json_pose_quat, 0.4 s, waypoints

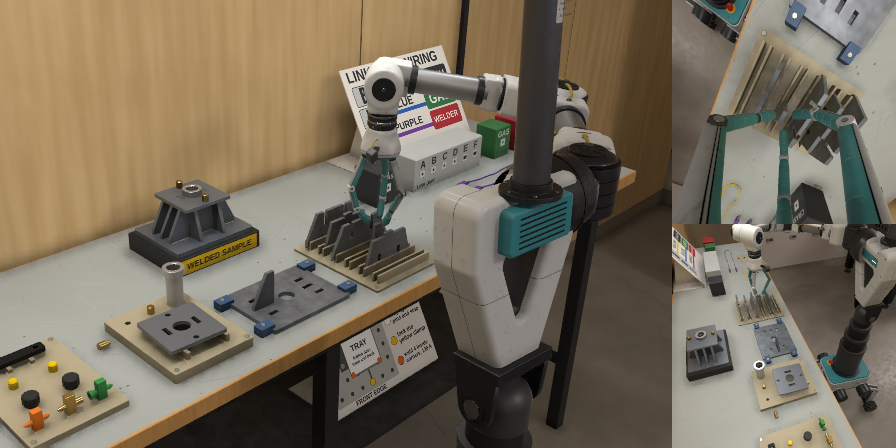R 526 -209 90, 0 0 -100, 100 8 0, 29, tips 0 -21 200, 18 10 200, -18 10 200. Base. Camera -667 916 868, 69 -58 -44, -64 -77 2
{"arm": {"position": [0.526, -0.209, 0.090], "rotation": [0.000, 0.677, 0.736, 0.000], "gripper": 0.029, "thumb": [0.000, -0.021, 0.200], "index": [0.018, 0.010, 0.200], "middle": [-0.018, 0.010, 0.200]}, "base": [0.000, 0.000, 0.000]}

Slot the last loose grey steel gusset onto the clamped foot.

{"arm": {"position": [0.526, -0.210, 0.072], "rotation": [0.002, 0.677, 0.736, 0.001], "gripper": 0.012, "thumb": [0.000, -0.012, 0.200], "index": [0.011, 0.006, 0.200], "middle": [-0.009, 0.005, 0.200]}}
